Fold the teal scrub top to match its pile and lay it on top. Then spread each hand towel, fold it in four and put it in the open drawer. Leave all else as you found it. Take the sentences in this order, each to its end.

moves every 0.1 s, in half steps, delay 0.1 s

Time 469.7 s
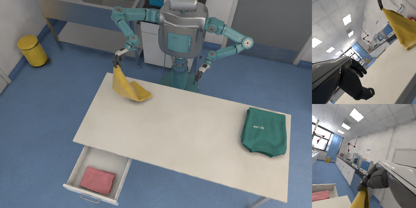C559 R421858547479571432423445466000t501557619i519531617m511559628e416832652 L572929570470582451543557570045t515483624i521423625m504423625e666882624

hold
hold
hold
hold
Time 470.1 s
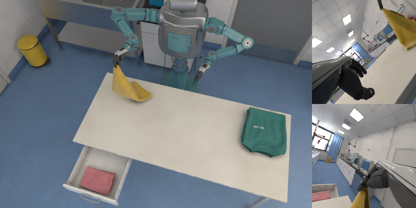C559 R421858547480571432423446466000t501557619i519531617m511559628e416832652 L572929570470582451543557570045t515483624i521423625m504423625e666882624

hold
hold
hold
hold
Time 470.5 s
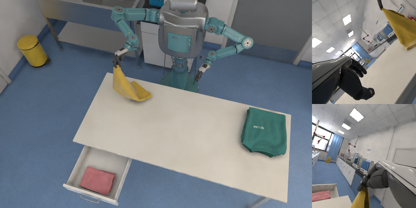C559 R421858547480571432423446466000t501557619i519531617m511559628e416832652 L572929570470582451543557570045t515483624i521423625m504423625e666882624

hold
hold
hold
hold
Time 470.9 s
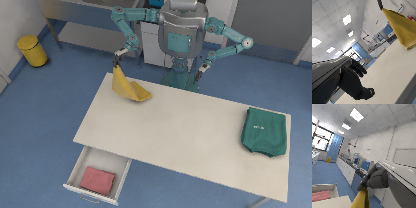C559 R421858547480571432423446466000t501557619i519531617m511559628e416832652 L572929570470582451543557570045t515483624i521423625m504423625e666882624

hold
hold
hold
hold
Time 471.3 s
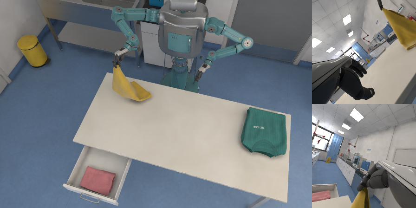C559 R421858547480571432423446466000t501557619i519531617m511559628e416832652 L572929570470582451543557570045t515483624i521423625m504423625e666882624

hold
hold
hold
hold
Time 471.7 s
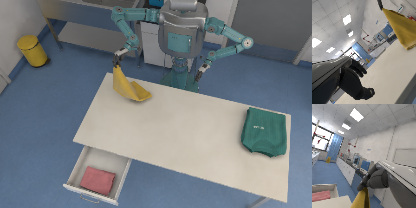C559 R421858547480571432423446466000t501557619i519531617m511559628e416832652 L572929570470582451543557570045t515483624i521423625m504423625e666882624

hold
hold
hold
hold
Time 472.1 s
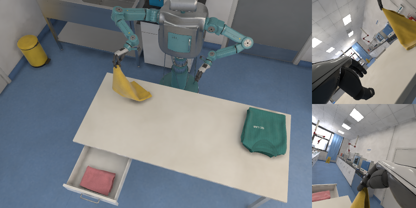C559 R421858547480571432423446466000t501557619i519531617m511559628e416832652 L572929570470582451543557570045t515483624i521423625m504423625e666882624

hold
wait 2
R496506501 L498502500501502498500t500505500i500495500m500496500
R492514500500498500500 L496504501503506497500t500510500i500490500m500490500
R485522499500496502500 L494506501505508495500t500512500i500488500m500489500
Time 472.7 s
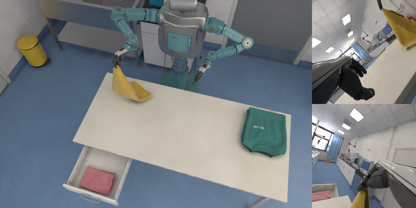C559 R421859547480571432423446466000t501557619i519531617m511559628e415832653 L571929570470583452544556570050t515486624i521421625m504421625e666882623

R482526500500494502500 L492508502505510495500i500492500m500492500
R480530501500494502500 L490508500507512494500
R479530499500494502500 L490508500509514494500
R477534499500494502500 L490508500509516494500
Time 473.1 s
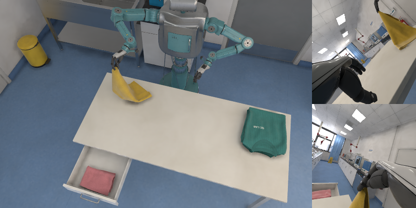C559 R417864547482571432425445463000t501557619i519531617m511559628e413836654 L570931570470586458552551569070t515496624i521411625m504411625e665881622

R475534500499494502500 L490510502508516492500
R480530501499494502500 L492508502506512492500
R484524500500496502500 L492506502505510495500e496488482
R487522499500496502500 L492506502505510497500e493476471
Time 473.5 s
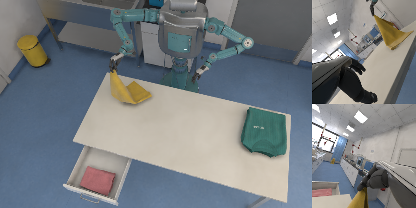C559 R413871547483570431428444460000t501557619i519531617m511559628e411840657 L568933571471589466561545566070t515496624i521411625m504411625e665880620

R487520499500496502500 L492506500505510497500e491468463
R486520501e494520508 L490506500505508497500e489470461
R486520501500496502500 L490504502505508497500e488470464
R484522500500496502500 L494506501505510495500e488464464
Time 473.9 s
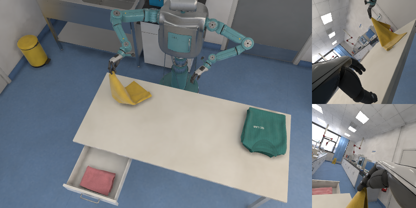C559 R410875547484571431429443458000t501557619i519531617m511559628e410843658 L566934571471591471566541563070t515496624i521411625m504411625e663874613

R484522500500496502500 L494508501507510494500e482460459
R484524500500496502500 L496508499507510494500e480458459
R485522499500496500500 L498506499505508495500e485464469
R490514500500496500500 L498504500503506495500
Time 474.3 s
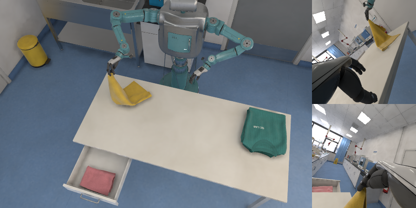C559 R406881546486571431432442455000t501557619i519531617m511559628e409847659 L565936572472593477572536559070t515496624i521411625m504411625e659865604

R494506501
R498502500
hold
hold
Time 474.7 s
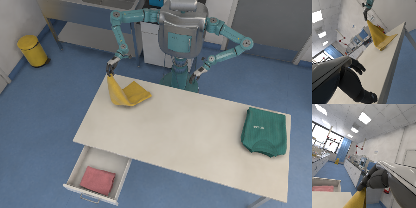C559 R405882546486571431432442454000t501557619i519531617m511559628e409847660 L565936572473594478573534559070t515496624i521411625m504411625e659864603

hold
R502500500
B500499500
R502500500
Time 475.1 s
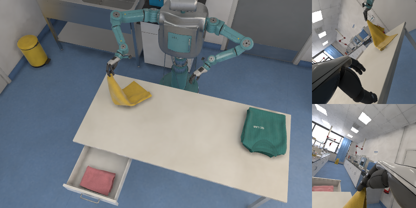C559 R406882546486571431432442454000t501557619i519531617m511559628e409847660 L564936572473594478573534559070t515496624i521411625m504411625e659864603

R504500499 B500498500
R506500499 B500498500
R506500499 B500497500
R508500498 B501496500
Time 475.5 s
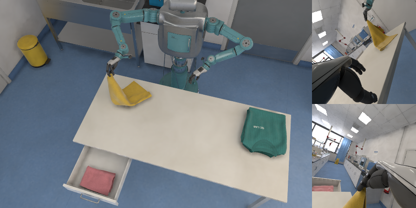C559 R405882546486571431432442454000t501557619i519531617m511559628e409847659 L564936572473594478573534559070t515496624i521411625m504411625e658864603

R510498498 B501496500
R508500498 B500496500
R510500498 B500495500
R514498499 B500494500
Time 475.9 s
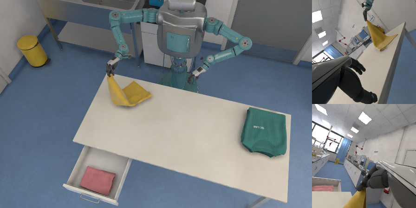C559 R406882546486571431432442454000t501557619i519531617m511559628e407847659 L562936573473594478573534559070t515496624i521411625m504411625e656864603

R514500497 B501494500
R514500497 B501493500
R516500496 B501493500
R516500498 L500500500 B500492499
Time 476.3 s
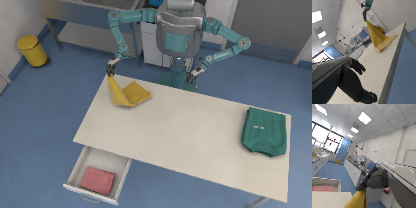C559 R406882546486571431432442454000t501557619i519531617m511559628e404847658 L559936573473594478573534559070t515496624i521411625m504411625e653864604

R516500498 B500492499
R518500496 B501491500
R519500496 B501491500
R521500495 B501490500
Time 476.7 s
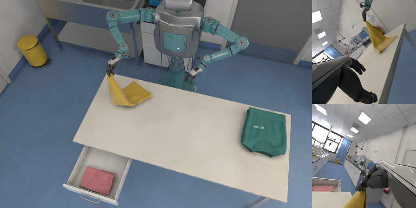C559 R405882546486571431432442455000t501557619i519531617m511559628e402847657 L555936574473594478574534558070t515496624i521411625m504411625e650864604

R521500495 B501490500
R521500495e507490486 B501489500
R523500495 B501489500
R525498494 B501488500
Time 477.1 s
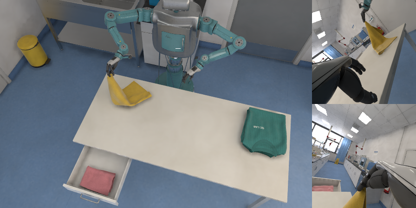C559 R405882546486571431432442455000t501557619i519531617m511559628e398845655 L550936574473594478574534558070t515496624i521411625m504411625e644864605

R526500496 B501488500
R526500496 B501487499
R527500494 B501487499
R527500494 B501487500
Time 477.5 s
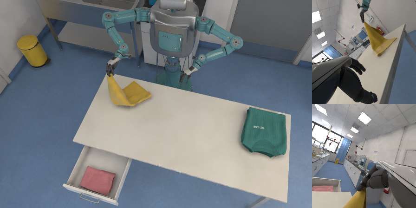C559 R405882546486571431432442455000t501557619i519531617m511559628e394845652 L544936575473594479574534558070t515496624i521411625m504411625e638864606

R527500494 B501487500
R529500493 B501486500
R529500493e512492481 B501485500
R532500495500498500500e512490481 B501485500
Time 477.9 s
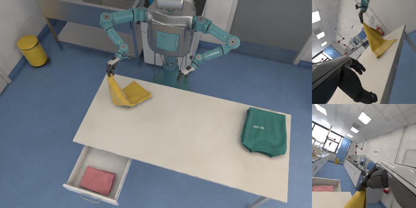C559 R405882546486571431432442455000t501557619i519531617m511559628e390844650 L538936577473594479574534558070t515496624i521411625m504411625e632864607

R532498495 B501485499
R534500494 B501485499
R531500493 B501485500
R533500492 B501484500
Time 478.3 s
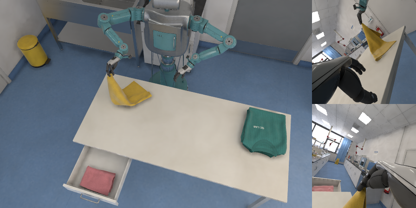C559 R405882546486571431432442454000t501557619i519531617m511559628e386843647 L532936578473594479574534558070t515496624i521411625m504411625e626864609

R533500492 B501484500
R534500494 B502484499
R533500492e521490475 B502484499
R535500492e521492475 B501483500
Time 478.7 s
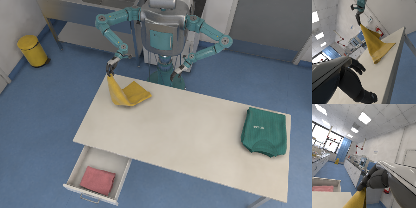C559 R405882546486571431432442454000t501557619i519531617m511559628e382843643 L524936579473594479574534558070t515496624i521411625m504411625e619864609

R535498492e517496478 B501483500
R536500494e521500475 B501483500
R535500492e519498477 B501483500
R537500491e521498477 B502483500
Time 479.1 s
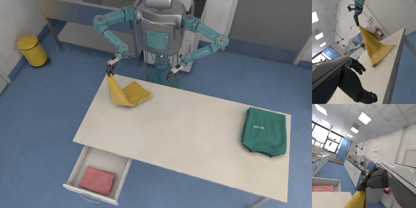C559 R405882546486571431432442454000t501557619i519531617m511559628e379842640 L517937581473594479574534558070t515496624i521411625m504411625e611864611

R536498494e521498477 B502482499
R536500494e522498479 B501482499
R536500494 B501483500
R537500493 B501483500
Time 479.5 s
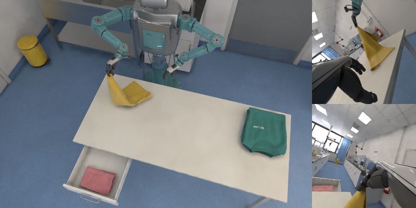C559 R405882546486571431432442454000t501557619i519531617m511559628e376842638 L510936582473594479574534558070t515496624i521411625m504411625e605864612

R539500491 B502482500
R537502491 B502482499
R535500492 B501483499
R536498494e528494479 B501483500
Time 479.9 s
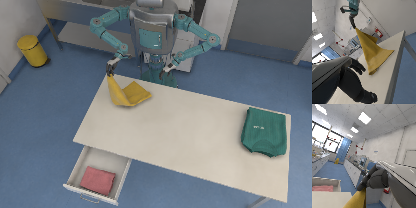C559 R405882546486571431432442455000t501557619i519531617m511559628e373843634 L501936584473594479574534558070t515496624i521411625m504411625e596864614

R537498493 B501483500
R537500491500498500500 B502483500
R535502492 B502483499
R536500494 B501483499
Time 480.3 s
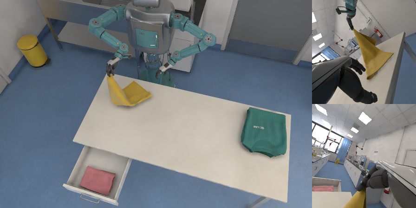C559 R405882546487571431432442454000t501557619i519531617m511559628e371843631 L494936585473594479574534558070t515496624i521411625m504411625e588864615

R536500494 B501483500
R536498494 B501483500
R533500492e527496485 B501483500
R533500492 B501483500
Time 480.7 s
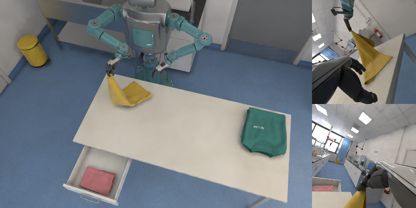C559 R405882546487571431432443454000t501557619i519531617m511559628e370843629 L487936586473594479574534558070t515496624i521411625m504411625e581864616

R536498494 B502484500
R534500494 B502484499
R533502492 B501484499
R532500495 B501485500
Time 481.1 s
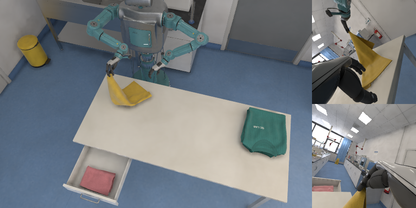C559 R405882546486571431432442454000t501557619i519531617m511559628e369843628 L480937587473594479574534558070t515496624i521411625m504411625e576864617

R532498495 B501485500
R531500493e530498489 B501485500
R531502493 B501486500
R530498495 B501486499
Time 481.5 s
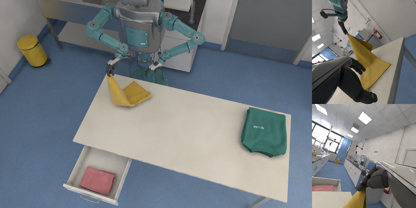C559 R405882546486571431432442454000t501557619i519531617m511559628e368844627 L473936589473594479574534558070t515496624i521411625m504411625e567864619

R530498495 B501486499
R527500494 B501486500
R525500494 B501487500
R528500496 B501488500
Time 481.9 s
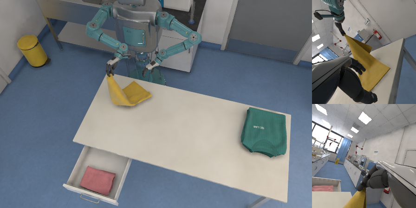C559 R405882546486571431432442454000t501557619i519531617m511559628e367845626 L468936590473594479574534558070t515496624i521411625m504411625e563864620

R528500496498498500500 B501488500
R525500494 B501488500
R523500495e524494497 B501488499
R522500497e524494497 B501489499
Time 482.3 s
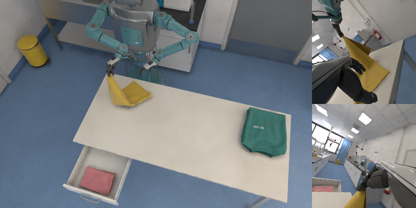C559 R405882546487571430433442454000t501557619i519531617m511559628e367846626 L462936591473594479574534557070t515496624i521411625m504411625e557864621

R522498497e521502495 B501490500
R519500496e519506496 B501490500
R521500495 B501490500
R518498498 B501491500
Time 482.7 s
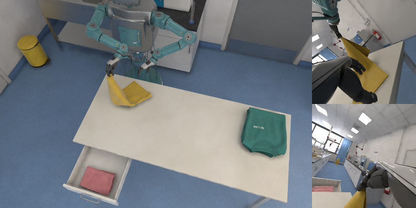C559 R405882546486570430433442454000t501557619i519531617m511559628e367846626 L458936592473594479574534557070t515496624i521411625m504411625e553864622

R518500498 B501492500
R518500496 B500492500
R516500496 B500493500
R514500499 B501493500
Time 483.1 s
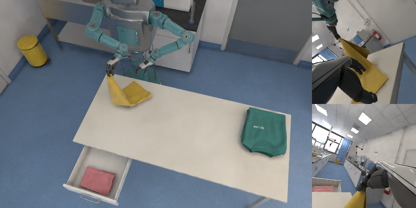C559 R405882546487570430433442454000t501557619i519531617m511559628e367847627 L454937593473594479574534557070t515496624i521411625m504411625e548864622

R514500497 B501493500
R511500495 B500494500
R510500500 B500495499
R512498499 B500496499
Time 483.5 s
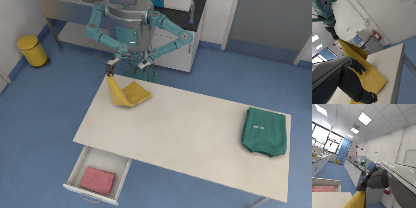C559 R405882546487570430433442454000t501557619i519531617m511559628e367848627 L451936593473594479574534557070t515496624i521411625m504411625e546864623

R510500498 B501496500
R508500498 B501496500
R506500499 B500497500
R504500499 B500498500
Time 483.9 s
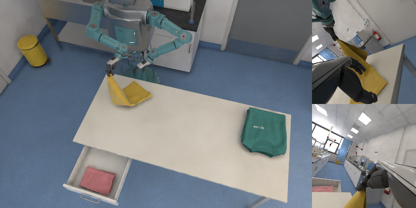C559 R405882546486570430432442454000t501557619i519531617m511559628e367848627 L449937594473594479574534557070t515496624i521411625m504411625e544864623

R504500501 B500498500
R504500499
hold
hold
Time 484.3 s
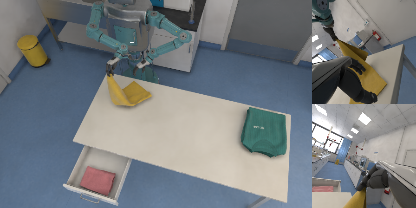C559 R405882546486570430432442454000t501557619i519531617m511559628e367848627 L449936594473594479574534557070t515496624i521411625m504411625e544864623

hold
hold
hold
hold
hold
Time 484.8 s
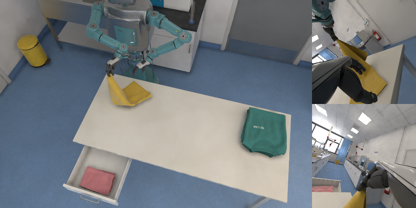C559 R405882546486570430432442454000t501557619i519531617m511559628e367848627 L449936594473594479574534557070t515496624i521411625m504411625e544864623

hold
hold
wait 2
L492520500501494498500t500504500i500496500m500496500
L485540497503486497500t500505500i500495500m500495500
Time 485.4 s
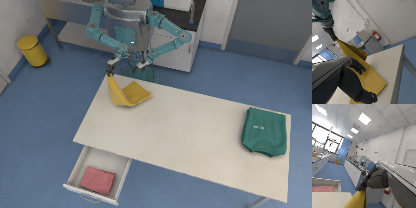C559 R405882546486570430433442454000t501557619i519531617m511559628e367848627 L449937594473594479574534558070t515496624i521411625m504411625e544864623

L481546496503484497500
L481542498503482497500
L484540500505482495500
L485540499505484495500
